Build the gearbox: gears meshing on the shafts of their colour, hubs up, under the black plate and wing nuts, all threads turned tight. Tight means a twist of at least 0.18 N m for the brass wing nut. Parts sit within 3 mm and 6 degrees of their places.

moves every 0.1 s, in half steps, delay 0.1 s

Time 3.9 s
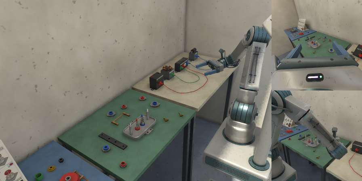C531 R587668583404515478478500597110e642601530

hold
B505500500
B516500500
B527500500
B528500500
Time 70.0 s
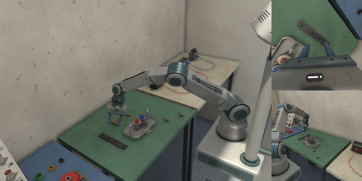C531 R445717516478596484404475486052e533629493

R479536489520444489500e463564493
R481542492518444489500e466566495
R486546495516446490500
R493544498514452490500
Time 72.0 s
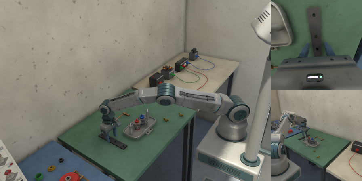C531 R440741513500600500438500421052e521654491

R500520500
R501510502
hold
hold
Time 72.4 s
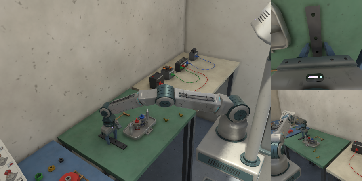C531 R440744513500600500438500421052e520656491

R500500500500500500460
R500500500500500500460
R500500500500500500465
hold
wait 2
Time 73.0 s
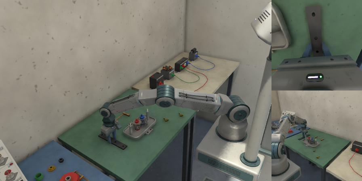C531 R440744513500600500438500421035e520656491

R500488500
R500476500500498500500
R500458500500486500500
R502446499500476500500
R500438500500468500500
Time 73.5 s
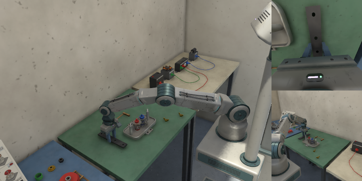C531 R440740513500600500441500419035e521654492

R501438502500464500500
R501440504500462500500
R505444505500462500500
R505446505500462500500
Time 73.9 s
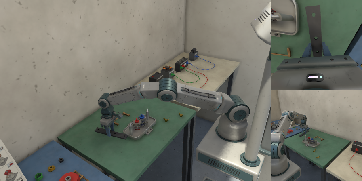C531 R440728513500600500463500407035e523648493

R508450506500464500500
R508454508500466500500
R511462512500470500500
R512472513500476500500
